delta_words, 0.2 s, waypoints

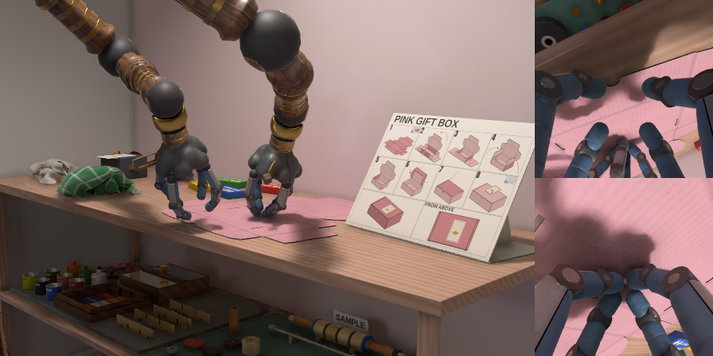R -8 352 1796, -23 91 34, -51 -41 76, 11, tips 0 -14 176, 17 1 179, 0 17 179, -17 0 179. L -174 320 1702, 17 89 42, -92 0 38, 60, tips 0 40 179, 39 0 179, 0 -39 179, -39 0 179. Base. Camera 373, 0 15 99, 100 0 0

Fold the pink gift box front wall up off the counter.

R left 2 down 17 tipaway 0 open 38t500463514i503499501m500500501r500500501 L right 5 down 17 near 1 tipnear 1 ccw 1 open 1t500500500i500500500m500499500r499500500 B500500500
